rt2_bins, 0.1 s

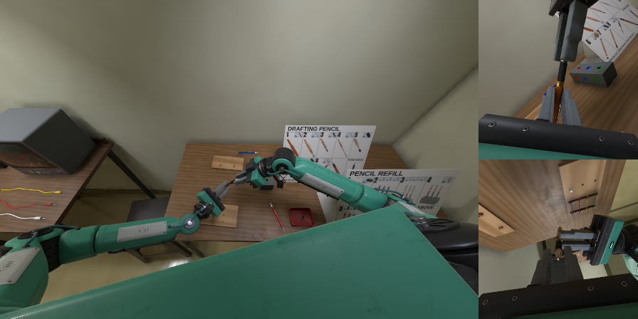R 461 -97 185, 25 69 -68, -91 41 8, 20. L 468 -46 142, 64 -77 -9, -62 -44 -65, 12. Camera 128 -19 746, 60 -15 -78, -24 -97 0

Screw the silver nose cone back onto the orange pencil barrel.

0 128 128 128 117 101 157 209 128 128 128 128 128 128 255
